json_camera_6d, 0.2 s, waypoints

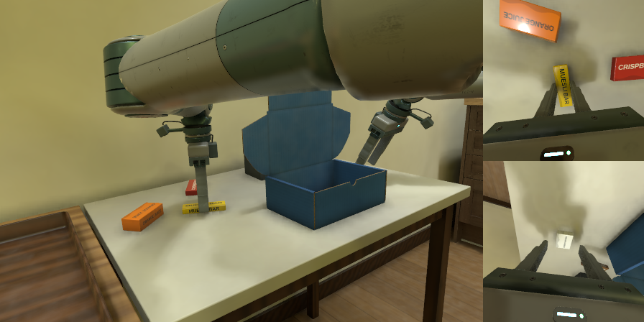R 385 7 1031, -27 79 55, -74 20 -65, 80. L -97 111 855, 5 97 23, -11 -23 97, 33. Base. Camera 322, -6 -97 -24
{"right": {"position": [0.385, 0.007, 1.031], "rotation": [0.621, 0.576, -0.531, -0.738, 0.200, -0.645], "gripper": 0.080}, "left": {"position": [-0.097, 0.111, 0.855], "rotation": [-0.993, 0.078, -0.094, -0.109, -0.227, 0.968], "gripper": 0.033}, "base": [0.000, 0.000, 0.000]}

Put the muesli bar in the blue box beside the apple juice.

{"right": {"position": [0.385, 0.007, 1.031], "rotation": [0.621, 0.576, -0.531, -0.738, 0.200, -0.645], "gripper": 0.080}, "left": {"position": [-0.097, 0.104, 0.853], "rotation": [-0.993, 0.078, -0.094, -0.109, -0.227, 0.968], "gripper": 0.031}, "base": [0.000, 0.000, 0.000]}
